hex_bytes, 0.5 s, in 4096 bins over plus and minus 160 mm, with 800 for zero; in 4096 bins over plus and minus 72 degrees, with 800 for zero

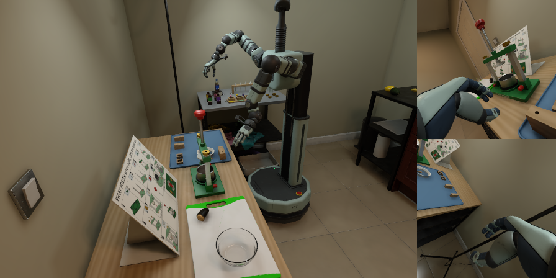R -16 375 1759, -3 99 -11, -91 -7 -41, 40, tips 12 13 104, 20 66 105, 6 66 105, -8 34 55. L 95 585 1084, -54 78 -30, 17 45 87, 22, tips 12 -23 105, 20 -56 106, 5 -58 105, -9 -34 56. Base. Camera 1529, -3 45 89, 100 7 0

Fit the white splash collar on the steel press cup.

7FA80180280080080081C800800800800800800800800800800800800CDBB1295E7D96E0976FFF8147367B97ED8647E48008597D68038007DB800800800
